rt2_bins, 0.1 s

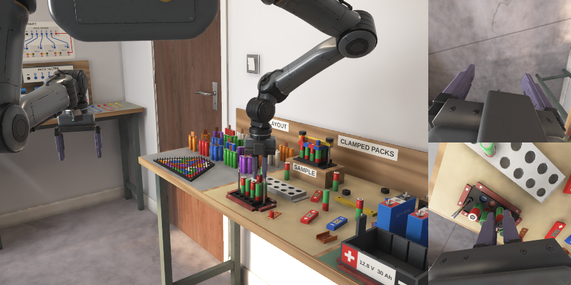R 239 -349 83, 0 0 -100, -36 -93 0, 17. L 261 187 184, 0 0 -100, 0 -100 0, 94. Base. Camera -907 2 523, 95 -17 -27, -18 -98 -2

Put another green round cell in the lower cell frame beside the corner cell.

0 128 128 125 128 128 128 231 128 128 128 128 128 128 0 128 128 128
